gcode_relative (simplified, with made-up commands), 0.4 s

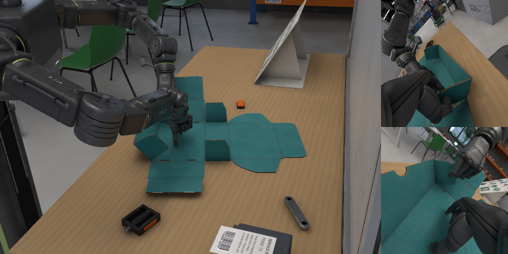R 473 3 13, 1 0 -100, 15 99 0, 44, tips 12 1 103, 11 79 104, 5 37 63, -8 34 56, -18 33 50. L 428 120 61, 4 8 -100, 0 100 8, 0, tips 17 -31 90, 16 -43 91, 5 -39 52, -8 -35 47, -18 -35 42. Base. Camera 541 -1119 664, -2 88 -48, 100 0 -4

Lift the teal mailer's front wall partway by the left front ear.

T1 G91 G1 X0.4 Y-0.2 Z-0.2 A0.0 B0.0 C0.0 S29.7
T1 M100 (index) 1.9 1.2 1.0
T2 G91 G1 X18.2 Y-0.3 Z-15.5 A0.2 B1.5 C0.5 S0.0
T2 M100 (ring) -0.9 -0.9 0.1
